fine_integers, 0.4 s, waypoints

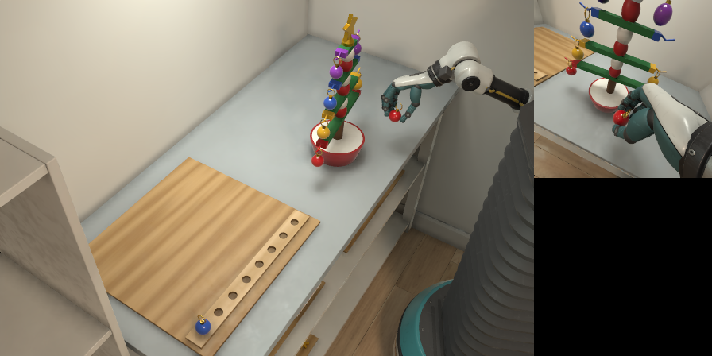R 409 -243 150, 22 31 -93, 93 -35 11, 29, tips 15 23 124, 21 67 126, 4 68 125, -12 61 121, -28 63 110. Base. Camera 550 981 1074, 12 -70 -70, -99 -17 0
40877,-24340,14955,-24191,-17168,-5465,2897,1533,2328,12443,2064,6687,12558,360,6764,12537,-1243,6086,12150,-2790,6296,10959,0,0,0

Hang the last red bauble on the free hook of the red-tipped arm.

44642,-38585,13246,-22698,-19233,-4288,1375,1534,3029,12343,2102,6278,12517,460,6564,12437,-1245,6130,12150,-2786,6293,10961,-1,0,0
